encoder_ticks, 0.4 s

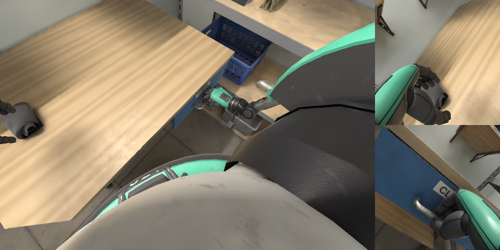R joints 48 77 -112 99 88 44 -20, 366 -328 694, 47 18 -86, 80 32 50, 0, tips 16 40 124, 21 54 125, 4 52 125, -12 56 122, -26 59 108. L joints 68 94 -74 139 47 -48 53, 425 265 954, 14 -2 -99, -98 16 -15, 62, tips 15 -9 125, 21 -86 126, 4 -86 126, -13 -86 122, -28 -88 109. Torso joints 266. Base. Head -30 62. Camera 97 -33 1295, 31 -23 -92, -50 -87 5
2594,2927,772,3177,3051,2549,1825,0,16,40,124,21,54,125,4,52,125,-12,56,122,-26,59,108,2816,3113,1210,3629,2581,1506,2655,62,15,-9,125,21,-86,126,4,-86,126,-13,-86,122,-28,-88,109,266,0,0,2048,1707,2753

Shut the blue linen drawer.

2599,3005,778,3256,3036,2531,1817,6,16,35,123,21,61,124,5,61,124,-12,63,121,-27,66,109,2816,3114,1210,3629,2580,1506,2655,62,15,-9,125,21,-86,126,4,-86,126,-13,-86,122,-27,-88,109,266,0,0,2048,1708,2752
